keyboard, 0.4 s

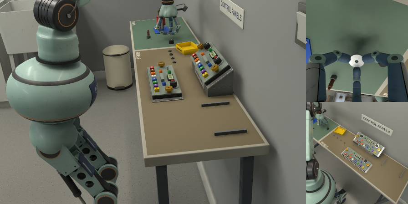R 47 514 1849, 0 100 0, -20 0 -98, 29, tips 0 -24 132, 19 10 132, -19 10 132. Base. Camera 542, -3 43 90, 100 7 0

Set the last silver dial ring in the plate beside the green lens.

> a5 r29 s88 x15
